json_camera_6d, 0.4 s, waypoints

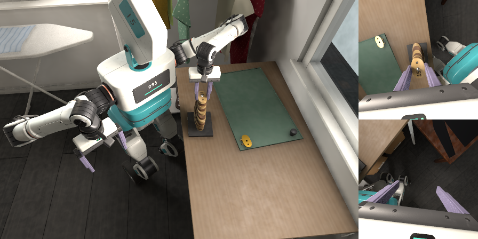R -261 136 868, 2 59 81, -75 54 -38, 128. L 108 -107 1113, 2 59 81, -100 4 -1, 42. Base. Camera 1866, -2 -59 -80
{"right": {"position": [-0.261, 0.136, 0.868], "rotation": [0.658, 0.599, -0.457, -0.753, 0.539, -0.378], "gripper": 0.128}, "left": {"position": [0.108, -0.107, 1.113], "rotation": [0.034, 0.808, -0.588, -0.999, 0.038, -0.007], "gripper": 0.042}, "base": [0.000, 0.000, 0.000]}

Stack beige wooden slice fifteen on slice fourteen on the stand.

{"right": {"position": [-0.261, 0.136, 0.868], "rotation": [0.658, 0.598, -0.457, -0.753, 0.539, -0.379], "gripper": 0.128}, "left": {"position": [0.108, -0.103, 1.119], "rotation": [0.034, 0.803, -0.595, -0.999, 0.040, -0.003], "gripper": 0.055}, "base": [0.000, 0.000, 0.000]}
